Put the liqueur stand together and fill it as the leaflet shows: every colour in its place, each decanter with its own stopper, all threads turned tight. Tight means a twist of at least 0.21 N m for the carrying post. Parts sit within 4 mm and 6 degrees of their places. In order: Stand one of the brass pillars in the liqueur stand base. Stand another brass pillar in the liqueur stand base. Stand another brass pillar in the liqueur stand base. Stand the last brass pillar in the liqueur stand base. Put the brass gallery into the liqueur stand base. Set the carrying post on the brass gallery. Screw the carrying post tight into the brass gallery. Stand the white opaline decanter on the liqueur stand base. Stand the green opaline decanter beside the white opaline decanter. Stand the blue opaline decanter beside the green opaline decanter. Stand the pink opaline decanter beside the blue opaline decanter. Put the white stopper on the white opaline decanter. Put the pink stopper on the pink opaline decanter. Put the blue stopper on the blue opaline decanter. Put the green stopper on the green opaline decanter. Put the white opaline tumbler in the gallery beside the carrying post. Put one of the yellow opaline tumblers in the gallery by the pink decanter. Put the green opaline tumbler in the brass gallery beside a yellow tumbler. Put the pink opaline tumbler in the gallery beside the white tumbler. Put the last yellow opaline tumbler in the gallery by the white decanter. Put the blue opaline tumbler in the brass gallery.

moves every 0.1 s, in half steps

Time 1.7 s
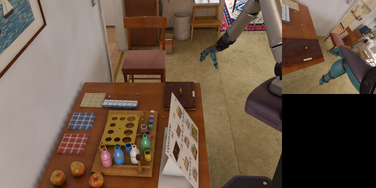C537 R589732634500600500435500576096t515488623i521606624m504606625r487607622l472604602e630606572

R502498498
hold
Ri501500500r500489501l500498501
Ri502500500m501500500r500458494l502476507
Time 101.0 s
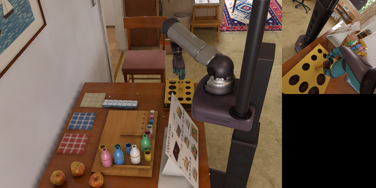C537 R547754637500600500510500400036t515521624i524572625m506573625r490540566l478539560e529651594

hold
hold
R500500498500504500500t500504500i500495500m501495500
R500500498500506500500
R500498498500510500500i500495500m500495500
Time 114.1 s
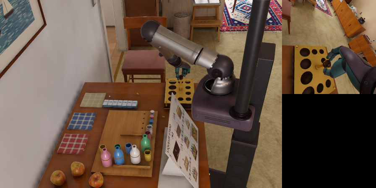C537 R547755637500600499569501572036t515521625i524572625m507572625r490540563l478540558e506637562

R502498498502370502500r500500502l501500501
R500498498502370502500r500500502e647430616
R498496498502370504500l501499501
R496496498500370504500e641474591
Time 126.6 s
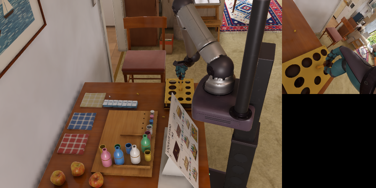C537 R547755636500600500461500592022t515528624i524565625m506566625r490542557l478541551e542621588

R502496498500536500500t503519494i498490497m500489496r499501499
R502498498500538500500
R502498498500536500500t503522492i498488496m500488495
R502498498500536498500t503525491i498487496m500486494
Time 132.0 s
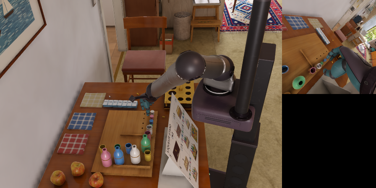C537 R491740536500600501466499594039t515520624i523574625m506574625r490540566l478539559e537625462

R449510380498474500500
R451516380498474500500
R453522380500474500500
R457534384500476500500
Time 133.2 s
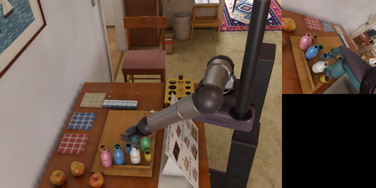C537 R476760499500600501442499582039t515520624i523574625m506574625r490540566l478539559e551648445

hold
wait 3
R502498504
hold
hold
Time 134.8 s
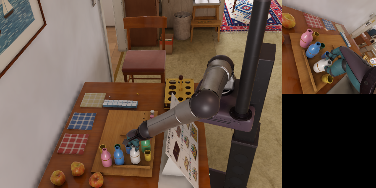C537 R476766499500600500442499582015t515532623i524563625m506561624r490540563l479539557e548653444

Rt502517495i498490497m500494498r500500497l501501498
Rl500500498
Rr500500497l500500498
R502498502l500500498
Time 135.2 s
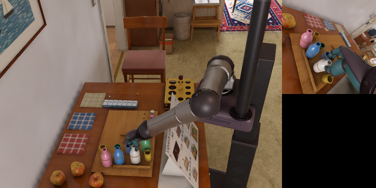C537 R476766499500600500442499582015t515532624i523563625m506561624r490540560l479540554e548653444

R502476504r500501497l500501498
R501450508
R500418524
R501398544500498500500r500501498l500501498
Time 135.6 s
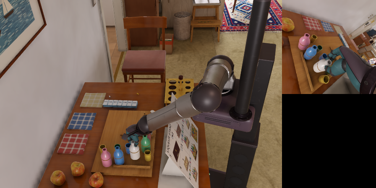C537 R476757501500600500442499582014t515533624i523563625m506561624r490541558l478541552e549647445

R500398572500496500500
R500410596500496500500
R505430615500496500500t502515495r500502499
R506446625500496500500
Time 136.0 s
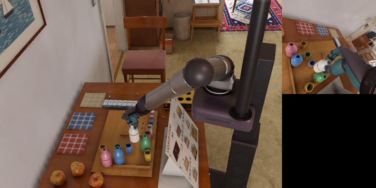C537 R476742518500600500440500580014t515533624i523563625m506561624r490543556l478542551e543629456

R510460631500494500500
R514472633500494500500
R517480636500494500500
R521486636500494500500
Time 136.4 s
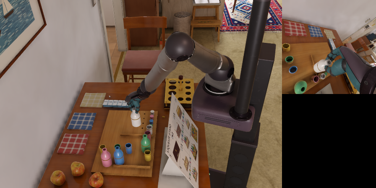C537 R478738541500600500437500578014t515533624i523563625m506561624r490543556l478542551e529615477

R525492636500494500500
R527494635500494500500
R533496635500494500500e464474654
R536496633500494502500e478480653
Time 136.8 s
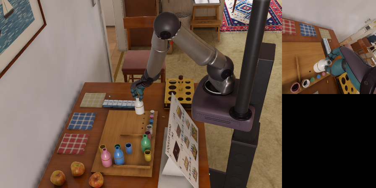C537 R483737565501600500434500575014t515533624i523563625m506561624r490543556l478542551e520608505

R540498634500494502500e492484652
R544498632e508488653
R548498632500496500500e520490648
R550496630500494500500
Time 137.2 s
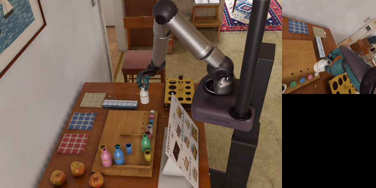C537 R490737588500600500432500573014t515533624i523563625m506561624r490543556l478542551e520605532

R554496629
R558496625500494500500
R562498623500494502500
R564496623500494502500
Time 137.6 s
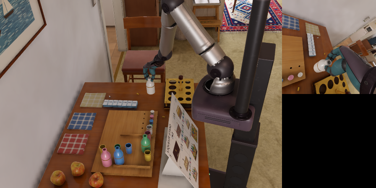C537 R498737607501600500429500571014t515533624i523563625m506561624r490543556l478542551e529605555

R569498622500494502500e576510608
R573498620500496500500e580514599
R575502616500494500500e583520591
R577504614e583524587
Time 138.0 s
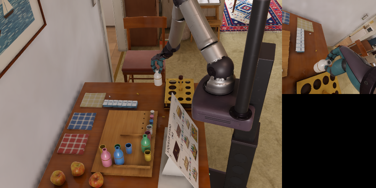C537 R510737628500600500427500568014t515533624i523563625m506561624r490543556l478542551e543607574

R580510611500494500500e574532578
R582514607500494500500
R582524603500494500500
R581530595502494500500
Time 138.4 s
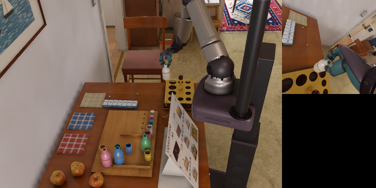C537 R525741650500600499424501566014t515533624i523563625m506561624r490543556l478542551e554613587

R570542580
R557550563502496500500
R537552539
R523548520
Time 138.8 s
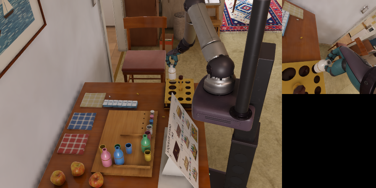C537 R534749660500600500423500564014t515533624i523563625m506561624r490543556l478542551e557624596

R510530505
hold
R500500498
R502498498500500500500
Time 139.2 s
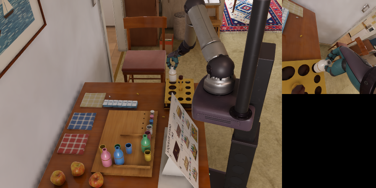C537 R535753661500600500423500564014t515533624i523563625m506561624r490543556l478542551e558627598

hold
hold
R500496498
hold
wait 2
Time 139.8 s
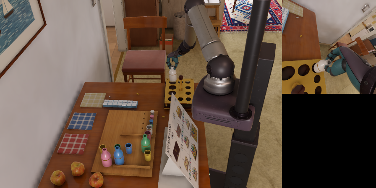C537 R535753661500600500423500564014t515533624i523563625m506561624r490543556l478542551e558627598

hold
R500496494
hold
hold
hold
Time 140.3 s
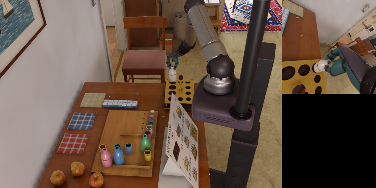C537 R535753661500600500423500564014t515533624i523563625m506561624r490543556l478542551e558627598

hold
R498506496
R496512494
R496514494t503515495m499493497
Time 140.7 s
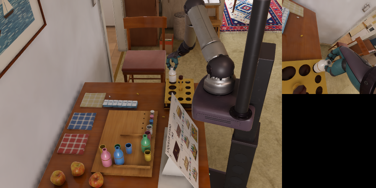C537 R535754660500600500423500564014t515533624i523563625m506561624r490543556l478542551e558628598

R498508496
hold
Rt502516495i499488496m500493497
hold
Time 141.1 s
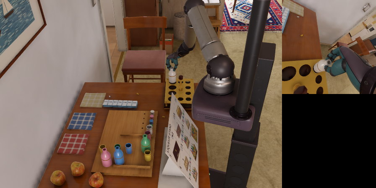C537 R535755660500600500423500564014t515532624i524563625m505560624r490543556l478542551e558629599

hold
hold
R502500498
R502502500
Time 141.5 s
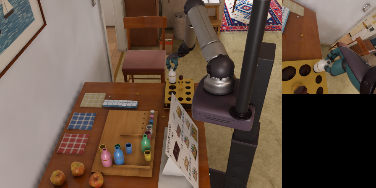C537 R535755660500600500423500564014t515532624i524562625m506559624r490543556l478542551e558629599

R502506500
R502508500
R502508498t501515495i498490497m500495498
R502508498
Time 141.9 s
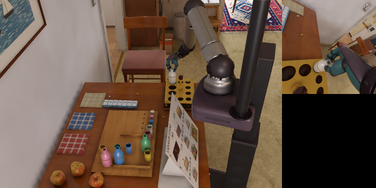C537 R535757661500600500423500564014t515532624i524562625m506560624r490543556l478542551e558630600

R502510496
R502510496
R502510498
R502510498e508510507
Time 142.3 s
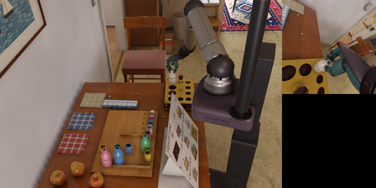C537 R535760661500600500423500564014t515532624i524562625m506560624r490543556l478542551e558632601

R502510498t501514496e508510507
R502510498e508510507
R502508498
R500510498t502514496m500495498
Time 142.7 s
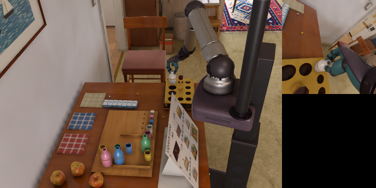C537 R535762661500600500423500564014t514532624i524562625m506560624r490543556l478542551e559634602

R500510498
R502510498
R502510498
R502508498t502513496i498491497m500496498
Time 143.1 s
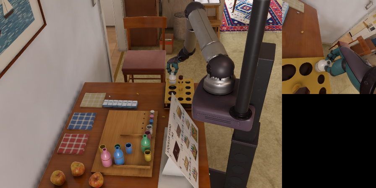C537 R535764661500600500423500564014t515532624i524562625m506560624r490543556l478542551e559635603

R502510498
R502510498
R502508498
R500496496
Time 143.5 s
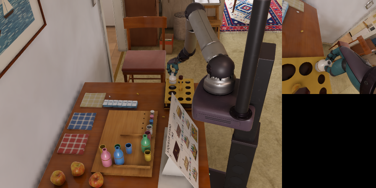C537 R536765661500600500423500564014t515531624i524562625m506559624r490543556l478542551e559637603

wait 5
Rt502515496
Rt501509497i499494498m500497499
Rt500501500i500499500m500499500
R500496498t500498500i500502500m500502500
R500492498t500496500i500504500m500504500
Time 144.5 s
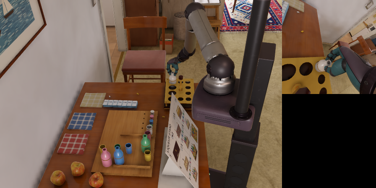C537 R535765661500600500423500564017t514530624i524563625m506560624r490543556l478542551e559636603

R498482494t500493500i500508500m500509500r500499501l500499501
R493464483500502500500t501490500i500509500m500511500r500499502
R481452466500504500500m500509501r500498506l501498505
R463448439500508500500t500496500r500499504l501499504
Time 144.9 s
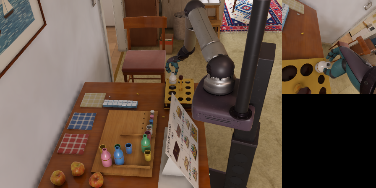C537 R534760659500600500424500565036t515521624i524572625m506571625r490542558l478540552e558632601

R447456412500510500500r500497504
R436468393500510500500r500499505l501498503
R435478385500512500500t500501500
R437486381500512500500l500499502
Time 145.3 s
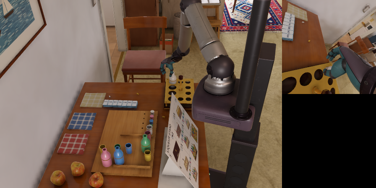C537 R524754642500600500428500569038t515520624i524573625m506573625r491540564l479538557e550621592

R439490379500514500500l500500501
R442492377500514500500r500500501
R445494377500514500500l500501501e395484403
R448496375500514500500e400490396
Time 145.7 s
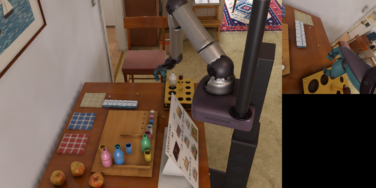C537 R513752621500600500434500575037t515520624i524573625m506573625r491540566l479538558e533617577

R452498374500514500500l500501501e409494388
R454500374500514500500e419496383
R456498372500512500500e428498376
R458498372500512500500
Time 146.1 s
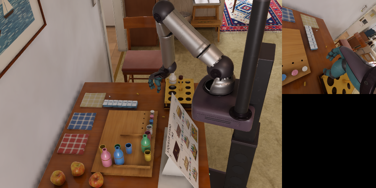C537 R504752599500600500440500580037t515520624i524573625m506573625r491540566l479539559e518616557

R460500370500512500500
R464500371500514498500
R468500369500514498500
R470500369500514500500
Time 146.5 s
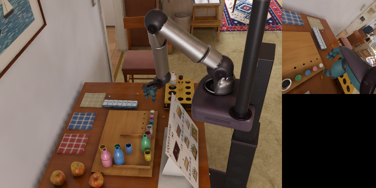C537 R497752576500600500447500585037t515520624i524573625m506573625r491540566l479539559e510616531

R474500368500514500500
R476500368500514500500
R480502374500512500500
R485502388500510500500
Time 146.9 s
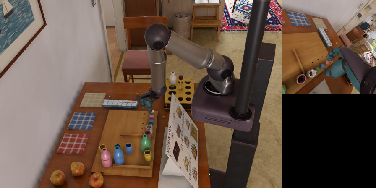C537 R493752553500600500454500589037t515520624i524573625m506573625r491540566l479539559e512618500

R490502403500510500500e559536340
R491504413498508502500e561532368
R491506417498508502500e534496455
R494506423500508500500e509474519
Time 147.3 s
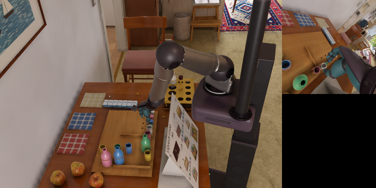C537 R490753537499600500458500591037t515520624i524573625m506573625r491540566l479539559e521623478

R498506430500508498500e494464548
R500510428500508498500
R500514420498508500500
R502522426498508500500
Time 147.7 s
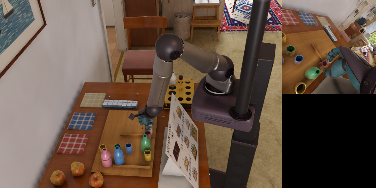C537 R490755525500600500462500593037t515520624i524573625m506573625r491540566l479539559e521619484

R502528446500506500500
R502526472
hold
hold
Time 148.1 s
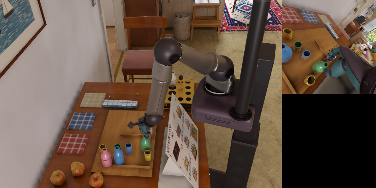C537 R490759516500600501465499594037t515520624i524573625m506573625r491540566l479539559e519622482

hold
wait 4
R504500504
hold
hold
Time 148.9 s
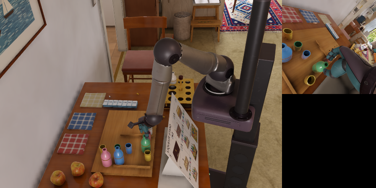C537 R490760516500600500465500594037t515520624i524573625m506573625r491540566l479539559e519622482

hold
R502518502t500502500i500499500m501498500
R504536502t500512500i500489500m501488500
R504542502m500488500
